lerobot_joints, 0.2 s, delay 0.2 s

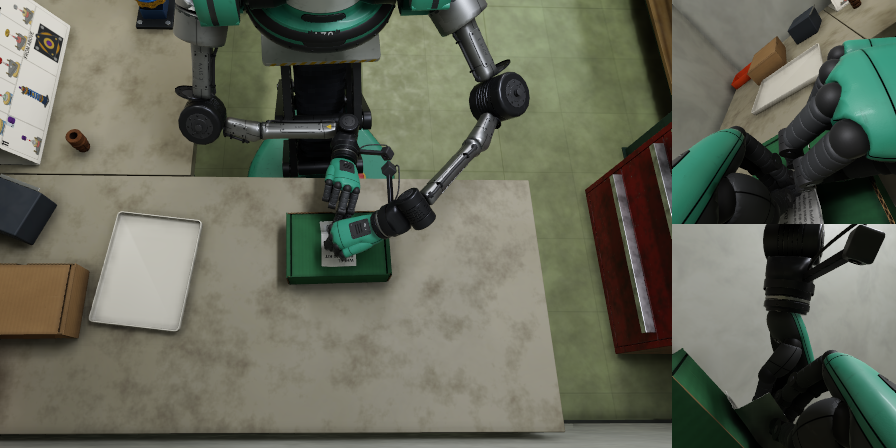R joints 43 17 -87 105 -61 -98 75, 470 12 103, 82 -31 -48, 53 9 84, 0, tips 15 41 123, 23 53 124, 5 52 126, -10 43 56, -22 41 51. L joints 60 34 -58 90 90 -59 -44, 514 6 84, 3 -20 -98, -14 97 -20, 0, tips 16 -48 121, 24 -50 125, 6 -47 124, -10 -43 55, -22 -42 50. Torso joints 235. Base. Camera 831 -54 1111, -33 5 -94, 7 100 3
{"right_j1.pos": 43.1, "right_j2.pos": 17.0, "right_j3.pos": -87.5, "right_j4.pos": 104.9, "right_j5.pos": -60.8, "right_j6.pos": -97.8, "right_j7.pos": 75.3, "right_grip.pos": 0, "right_thumb_x.pos": 14.9, "right_thumb_y.pos": 40.5, "right_thumb_z.pos": 123.4, "right_index_x.pos": 22.5, "right_index_y.pos": 53.0, "right_index_z.pos": 124.4, "right_middle_x.pos": 5.1, "right_middle_y.pos": 51.9, "right_middle_z.pos": 125.6, "right_ring_x.pos": -10.5, "right_ring_y.pos": 43.4, "right_ring_z.pos": 56.2, "right_little_x.pos": -22.0, "right_little_y.pos": 41.5, "right_little_z.pos": 50.8, "left_j1.pos": 60.0, "left_j2.pos": 34.0, "left_j3.pos": -58.4, "left_j4.pos": 90.2, "left_j5.pos": 90.4, "left_j6.pos": -58.9, "left_j7.pos": -43.5, "left_grip.pos": 0, "left_thumb_x.pos": 15.5, "left_thumb_y.pos": -47.9, "left_thumb_z.pos": 121.5, "left_index_x.pos": 23.8, "left_index_y.pos": -49.8, "left_index_z.pos": 125.2, "left_middle_x.pos": 5.7, "left_middle_y.pos": -47.0, "left_middle_z.pos": 123.5, "left_ring_x.pos": -10.2, "left_ring_y.pos": -43.5, "left_ring_z.pos": 55.2, "left_little_x.pos": -21.9, "left_little_y.pos": -42.5, "left_little_z.pos": 50.4, "t1.pos": 235.5, "forward.pos": 0.0, "left.pos": 0.0, "turn_left.pos": 0.0}

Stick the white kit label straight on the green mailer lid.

{"right_j1.pos": 43.2, "right_j2.pos": 17.0, "right_j3.pos": -87.4, "right_j4.pos": 104.9, "right_j5.pos": -60.8, "right_j6.pos": -97.8, "right_j7.pos": 75.2, "right_grip.pos": 3, "right_thumb_x.pos": 14.3, "right_thumb_y.pos": 37.7, "right_thumb_z.pos": 123.4, "right_index_x.pos": 22.5, "right_index_y.pos": 56.7, "right_index_z.pos": 124.4, "right_middle_x.pos": 5.0, "right_middle_y.pos": 56.0, "right_middle_z.pos": 125.7, "right_ring_x.pos": -10.7, "right_ring_y.pos": 43.6, "right_ring_z.pos": 56.0, "right_little_x.pos": -21.7, "right_little_y.pos": 41.5, "right_little_z.pos": 50.7, "left_j1.pos": 59.4, "left_j2.pos": 33.6, "left_j3.pos": -58.8, "left_j4.pos": 89.1, "left_j5.pos": 90.1, "left_j6.pos": -58.6, "left_j7.pos": -44.4, "left_grip.pos": 0, "left_thumb_x.pos": 19.5, "left_thumb_y.pos": -72.9, "left_thumb_z.pos": 107.1, "left_index_x.pos": 18.6, "left_index_y.pos": -33.6, "left_index_z.pos": 117.6, "left_middle_x.pos": 4.4, "left_middle_y.pos": -34.4, "left_middle_z.pos": 114.8, "left_ring_x.pos": -10.3, "left_ring_y.pos": -43.6, "left_ring_z.pos": 55.3, "left_little_x.pos": -21.5, "left_little_y.pos": -42.4, "left_little_z.pos": 50.4, "t1.pos": 235.2, "forward.pos": 0.0, "left.pos": 0.1, "turn_left.pos": 0.0}
